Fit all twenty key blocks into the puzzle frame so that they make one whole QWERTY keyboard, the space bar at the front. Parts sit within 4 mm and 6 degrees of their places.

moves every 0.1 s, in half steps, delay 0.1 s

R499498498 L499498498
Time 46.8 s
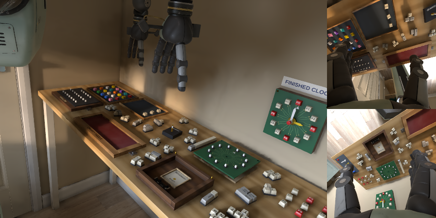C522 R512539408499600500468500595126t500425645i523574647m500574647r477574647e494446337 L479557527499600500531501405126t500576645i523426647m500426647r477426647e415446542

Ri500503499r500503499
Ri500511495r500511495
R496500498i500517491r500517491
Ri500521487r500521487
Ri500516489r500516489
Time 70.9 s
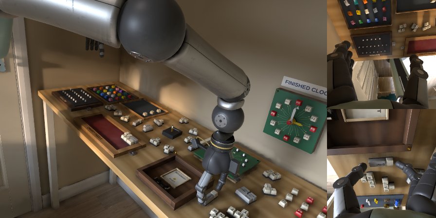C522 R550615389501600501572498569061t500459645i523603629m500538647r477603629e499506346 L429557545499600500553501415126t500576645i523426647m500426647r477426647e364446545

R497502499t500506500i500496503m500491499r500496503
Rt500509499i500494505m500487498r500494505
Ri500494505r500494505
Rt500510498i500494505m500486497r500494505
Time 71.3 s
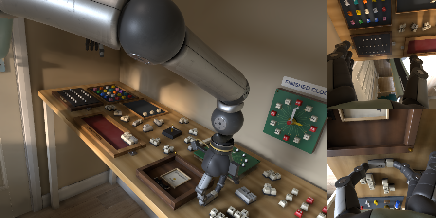C522 R550616390501600502572498569053t500462645i523598633m500533647r477598633e499507347 L429557545499600500553501415126t500576645i523426647m500426647r477426647e364446545

Rt500510498i500494505r500494505
R498490501i500493505r500493505
R498480501i500493504r500493504
R497466499
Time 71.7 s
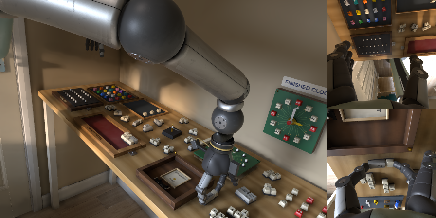C522 R550615390501600501572498569052t500463645i523591639m500533646r477591639e499506347 L429557545499600500553501415126t500576645i523426647m500426647r477426647e364446545

R496456500i500495503r500495503
R490452506500496500500i500493504r500493504e501472495
R481458514500490500500
R464470526500480500500
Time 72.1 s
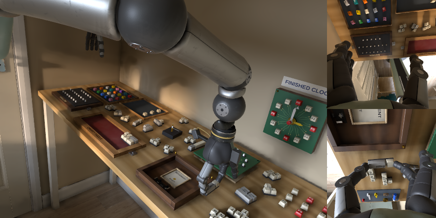C522 R549606391502600502570498571052t500463645i523583643m500533646r477583643e498502344 L429557545499600500553501415126t500576645i523426647m500426647r477426647e363446545

R449484543500470500500
R432494558500458500500i500498501r500498501
R421498567500452500500
R416498570498450501500
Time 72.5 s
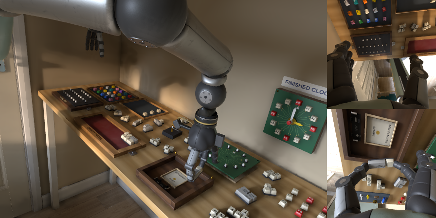C522 R537603401502600502550497587052t500463645i523580644m500533646r477580644e498500343 L429557545499600500553501415126t500576645i523426647m500426647r477426647e363446545

R416498570498450501500e512494535
R418498569501450502500
R417500571501448502500
R416500570500448500500
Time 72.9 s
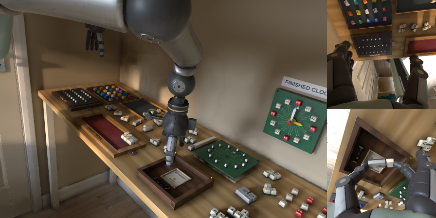C522 R518603416500600502513498599052t500463645i523580645m500533646r477580645e500499349 L429557546499600500553501415126t500576645i523426647m500426647r477426647e364446545

R416498570500448500500
R416498570501450502500e513500567
R415500572501450502500e512496577
R417502571500450500500
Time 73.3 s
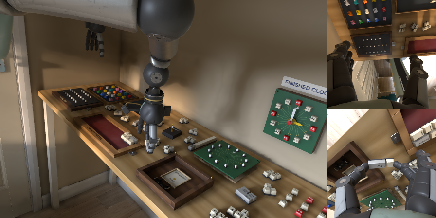C522 R500603431499600502475497597052t500463645i523580645m500533646r477580645e503500361 L429557545499600500553501415126t500576645i523426647m500426647r477426647e364446545

R418504569500450500500
R429508560500456500500
R438514549500462500500
R457514533501472502500
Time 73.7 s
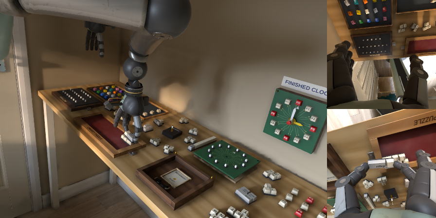C522 R483605445499600502442498582052t500463645i523580645m500533646r477580645e503501378 L429557546499600500553501415126t500576645i523426647m500426647r477426647e363446545

R475512520501484502500
R489506509500492500500
hold
R499498498
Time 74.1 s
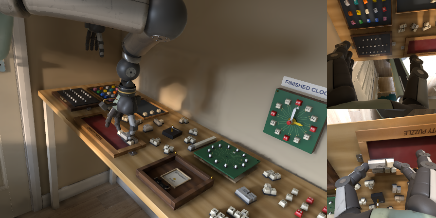C522 R478608450498600501434498575052t500463645i523580645m500533646r477580645e503503386 L429557546499600500553501415126t500576645i523426647m500426647r477426647e363446545

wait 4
R500500496
hold
hold
hold
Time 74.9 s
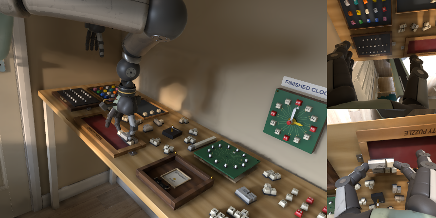C522 R478608449498600502434498575052t500463645i523580645m500533646r477580645e503503386 L429557546499600500553501415126t500576645i523426647m500426647r477426647e363446545

R499502498
R497506499
R496514498
R496518498
R499518498
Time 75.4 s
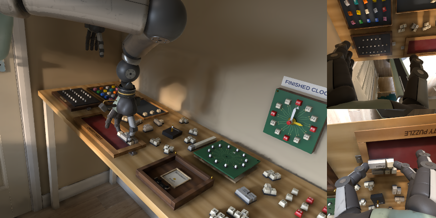C522 R478609450498600502434498575052t500463645i523580645m500533646r477580645e502504386 L429557546499600500553501415126t500576645i523426647m500426647r477426647e363446545

R499514498
R499510498e499502505
R499508498e499502505
R502504499e499502503
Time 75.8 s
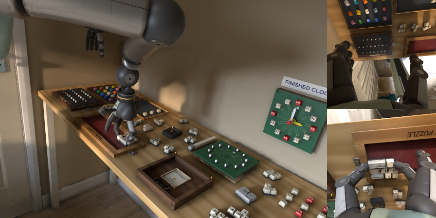C522 R478613449498600501434498575052t500463645i523580645m500533646r477580645e502506387 L429557546499600500553501415126t500576645i523426647m500426647r477426647e363446545

R501502497e499502503
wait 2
Rt500507499m500489498
Rt500502500m500496500
Rt500499500m500501500
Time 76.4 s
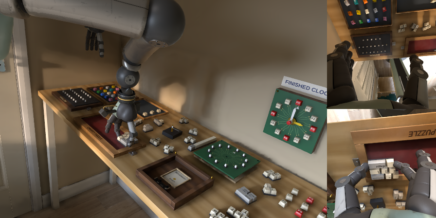C522 R478614450498600502434498575053t500463645i523580645m500534647r477580645e502506387 L429557546499600500553501415126t500576645i523426647m500426647r477426647e363446545

hold
Rt500499500m500501500
Rt500499500
R499492498t500497500m500503500
R499484498t500496500m500504500
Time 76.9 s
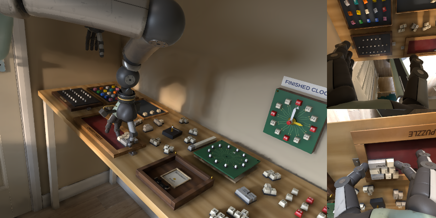C522 R478614450498600502434498575057t500461645i523580645m500536647r477580645e502506387 L429557546499600500553501415126t500576645i523426647m500426647r477426647e363446545

R499470498t500497500i500505497r500505497
R498458497i500513492r500513492
R499454498i500516490r500516490
R499456498i500513491r500515490
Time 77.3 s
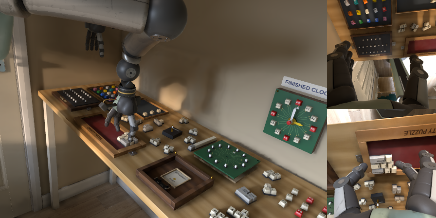C522 R478607450498600502434497575063t500458645i523587640m500539647r477587640e503503386 L429557546499600500553501415126t500576645i523426647m500426647r477426647e363446545

R499466498i500511492r500511492
R499478498i500508494r500507494
R499488498
Rr500502498
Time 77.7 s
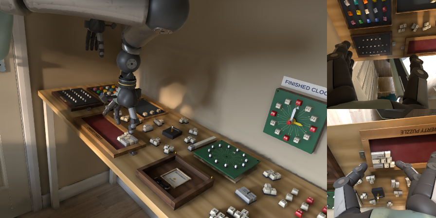C522 R478600450498600502434498575063t500458645i523601630m500539647r477601631e503499385 L429557546499600500553501415126t500576645i523426647m500426647r477426647e363446545

hold
hold
B500498504
B502493514
B505486528
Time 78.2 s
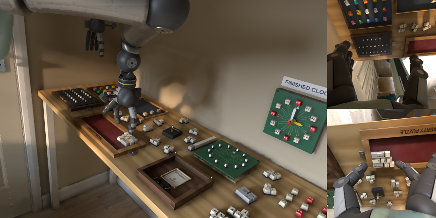C522 R478600450498600502433498575063t500458645i523602630m500539647r477602629e503499385 L428557546499600500553501415126t500576645i523426647m500426647r477426647e363446545

B508478542
B510472554
B513467565
B514465570
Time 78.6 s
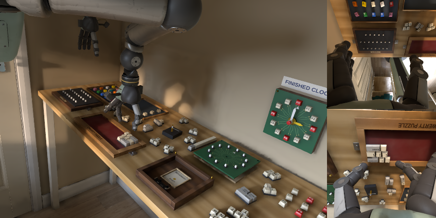C522 R480600457498600501425498566063t500458645i523602630m500539647r477602629e513499395 L419557546499600500563500422126t500576645i523426647m500426647r477426647e355446537

B514465570
B514465571
B513466568
B511470559
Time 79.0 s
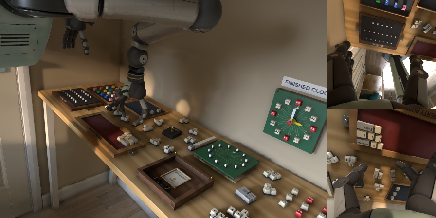C522 R483600470498600501413498548063t500458645i523602630m500539647r477602629e528499417 L404557544499600500578501438126t500576645i523426647m500426647r477426647e343446522

B509476548
B507482537
B504489522
hold
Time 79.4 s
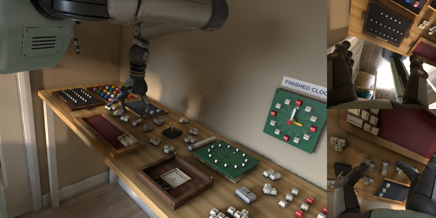C522 R483600479497600501406497534063t500458645i523602630m500539647r477602629e535499434 L394557540499600500587501450126t500576645i523426647m500426647r477426647e336446509

hold
hold
hold
hold
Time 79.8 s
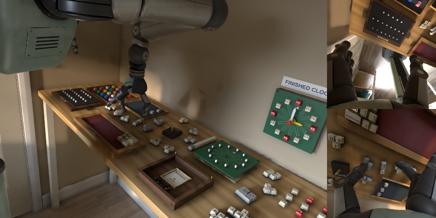C522 R482600480498600500406498533063t500458645i523602630m500539647r477602629e535499436 L392557540499600500587500451126t500576645i523426647m500426647r477426647e335446508

hold
hold
hold
hold
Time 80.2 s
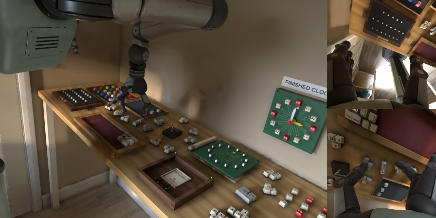C522 R482600480498600500406498533063t500458645i523602630m500539647r477602629e535499436 L393557540499600499587501451126t500576645i523426647m500426647r477426647e336446508

R510496489
R525494480500498500500
R548494467
R565496453500496500500
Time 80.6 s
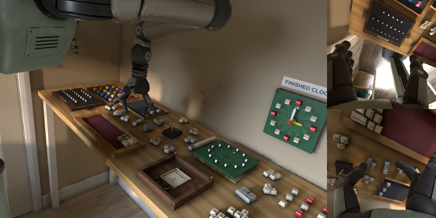C522 R486600478498600500405498532063t500458645i523602630m500539647r477602629e537498433 L392557540499600499587500451126t500576645i523426647m500426647r477426647e336446508

R580496440500494500500
R591498433500494500500e545490400
R594498431501494502500e540488396
R594498431500494500500
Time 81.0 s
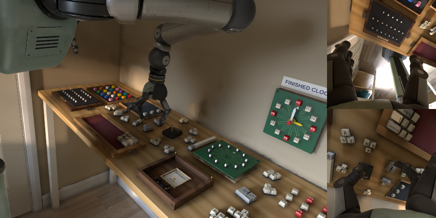C522 R504599466497600501404497529063t500458645i523602630m500539647r477602629e547497415 L393557540499600499587501451126t500576645i523426647m500426647r477426647e336446508

R594500431500494500500
R593500434500494500500
R595500433500494500500
R592498432
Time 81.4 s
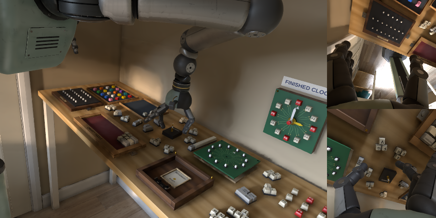C522 R526599451497600501403497524063t500458645i523602630m500539647r477602629e552496391 L393557540499600499587501451126t500576645i523426647m500426647r477426647e336446508

R591498433498496501500e496496420
R592500435499494498500e494496431
R592498435499494498500e490500438
R593498434500494500500
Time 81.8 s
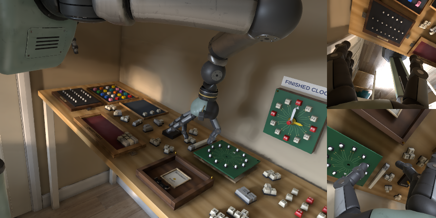C522 R547599437497600501402497520063t500458645i523602630m500539647r477602629e552495372 L393557540499600499587501451126t500576645i523426647m500426647r477426647e336446508

R592500435500494500500
R592500432499494498500
R594498431499494498500
R592500435500494500500
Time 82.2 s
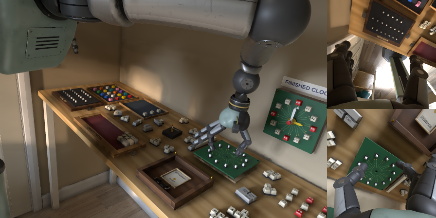C522 R568599423496600501401496516063t500458645i523602630m500539647r477602629e549497359 L393557540499600500587501451126t500576645i523426647m500426647r477426647e336446508

R592512435500494500500
R590522436499494498500
R581532441499494498500
R570538450
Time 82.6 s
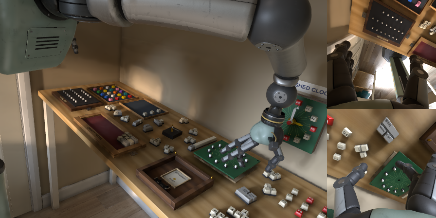C522 R589603409496600501401496512063t500458645i523602630m500539647r477602629e548498357 L393557540499600500587501451126t500576645i523426647m500426647r477426647e336446508

R549530465499496498500
R530520477
R512508488
R501500495
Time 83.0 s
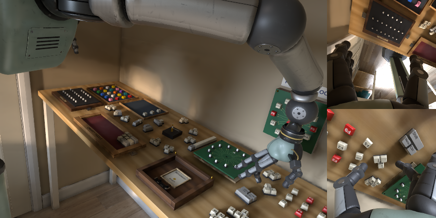C522 R599610402496600500401496509063t500458645i523602630m500539647r477602629e550500363 L393557540499600500587501451126t500576645i523426647m500426647r477426647e336446508

R497498499
hold
hold
hold
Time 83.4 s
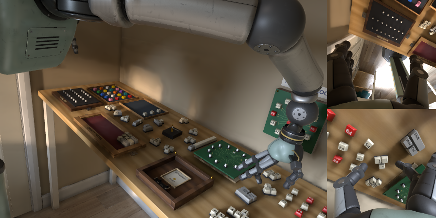C522 R599610402496600500400496509063t500458645i523602630m500539647r477602629e550500363 L393557540499600500587501451126t500576645i523426647m500426647r477426647e336446508

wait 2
R496496500
hold
R496496500
hold
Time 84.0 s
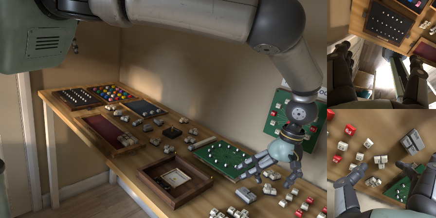C522 R599610402496600500400496509063t500458645i523602630m500539647r477602629e550500363 L393557540499600500587501451126t500576645i523426647m500426647r477426647e336446508

hold
R499508498t500502500m500498500
R499520498t500505500m500495500
R497526499500502500500t500509500m500491500
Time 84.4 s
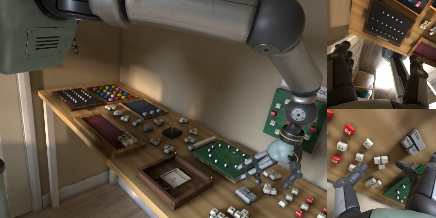C522 R599611402496600500400496509062t500459645i523602630m500539647r477602629e550500363 L393557540499600500587501451126t500576645i523426647m500426647r477426647e336446508

R500522500t500511500m500489500
R499512498t500512500m500488500
Rt500512500m500488500
Rt500507500m500494500
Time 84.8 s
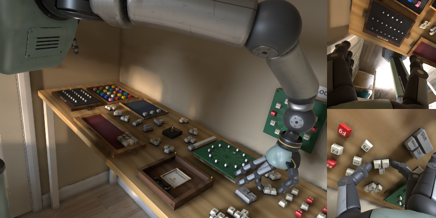C522 R599616402496600500401496510038t500470645i523602630m500526647r477602629e550502366 L393557540499600500587501451126t500576645i523426647m500426647r477426647e336446508

Rt500505500m500495500
Rt500502499m500496498
Rt500505498i500499501m500490497r500497502
Rt500508497i500495504m500486495r500494505
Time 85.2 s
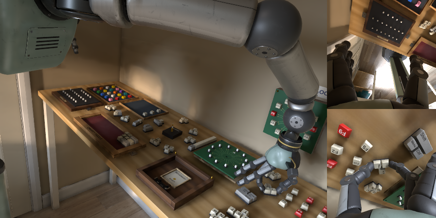C522 R599616402496600500401496510030t500474645i523602630m500522647r477602629e550502365 L393557540499600500587501451126t500576645i523426647m500426647r477426647e336446508

Ri500492506r500494505
Rt500509498m500487496r500494505
R497496499i500494505r500494505
R497488499i500493504r500493505
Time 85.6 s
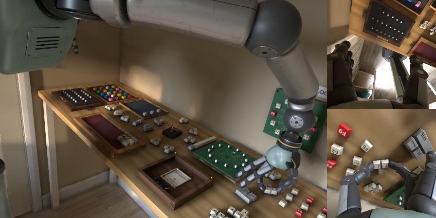C522 R599616402496600500401496510029t500475645i523595635m500521646r477595635e550502365 L393557540499600500587501451126t500576645i523426647m500426647r477426647e336446508

R496478500i500493504r500493504
R484464505502502499500i500493504r500493504
R468452510502504499500i500493504r500493504
R444452520500508500500i500493504r500493504
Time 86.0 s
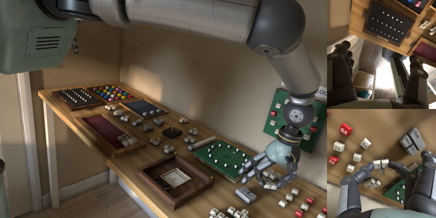C522 R597610403497600501401497511029t500475645i523587641m500522646r477587640e550500362 L393557540499600500587501451126t500576645i523426647m500426647r477426647e336446508

R424462530500512500500i500493504r500493504
R406474538500516500500
R397488542501518502500
R390496543501518502500
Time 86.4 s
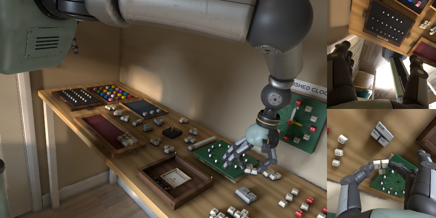C522 R580603410497600501402497521029t500475645i523579645m500522646r477580645e547498353 L393557540499600500587501451126t500576645i523426647m500426647r477426647e336446508

R392498542500518500500
R393498544500518500500
R391498545501518502500
R390498543501518502500e514498534
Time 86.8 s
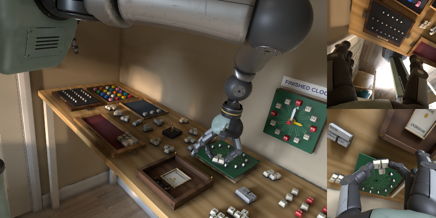C522 R556603419497600501406497534029t500475645i523579645m500522646r477579645e546499352 L393557540499600500587501451126t500576645i523426647m500426647r477426647e336446508

R391498545501518502500e518496545
R393498544500518500500
R394498541500518500500
R390498543501518502500
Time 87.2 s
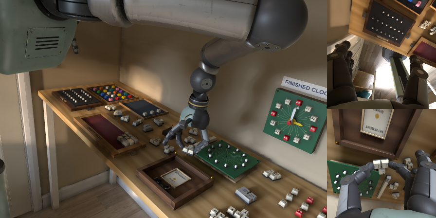C522 R533603429497600502411497546029t500475645i523579645m500522646r477579645e549498361 L393557540499600500587501451126t500576645i523426647m500426647r477426647e336447508

R390498543501518502500
R392498542500518500500e511506608
R393498544500518500500e504506622
R393498544501518502500e492508626
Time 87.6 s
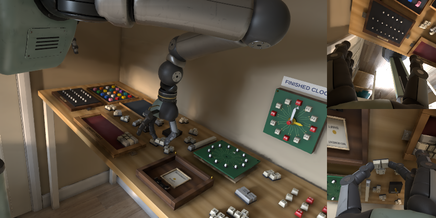C522 R509603438498600502418497558029t500475645i523579645m500522646r477579645e552500381 L393557540499600500587501451126t500576645i523426647m500426647r477426647e336447508

R390498543501518502500
R395500543500518500500
R393502544501518502500
R403510538501518502500
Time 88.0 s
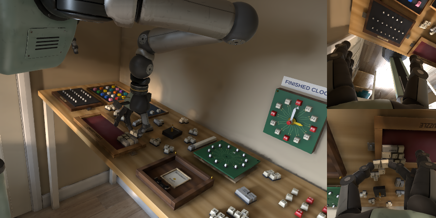C522 R486603448498600502427497568029t500475645i523579645m500522646r477579645e548503410 L393557540499600500587501451126t500576645i523426647m500426647r477426647e336446508

R416514532503514501500e445524599
R441516522502510499500e457514573
R466514514500506500500e473512540
R486508504
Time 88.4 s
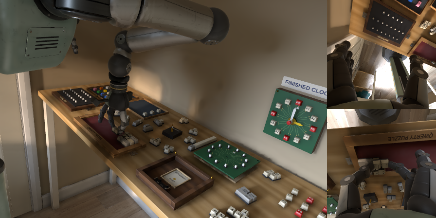C522 R469607454498600503433497575029t500475645i523579645m500522646r477579645e537508432 L392557541499600499587501451126t500576645i523426647m500426647r477426647e336446508

R496500498501500502500
R501498497
hold
hold
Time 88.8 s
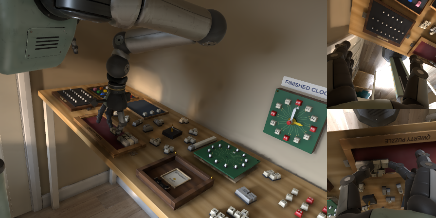C522 R468607454497600503434496575029t500475645i523579645m500522646r477579645e536509433 L393557540499600499587501451126t500576645i523426647m500426647r477426647e336446508

hold
hold
R502500496
hold
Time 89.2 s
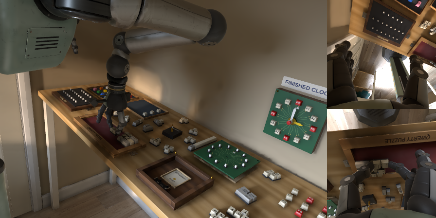C522 R468607454497600503434496575029t500475645i523579645m500522646r477579645e536509433 L392557540499600499587501451126t500576645i523426647m500426647r477426647e336446508

R502500496
hold
hold
hold
R497500495
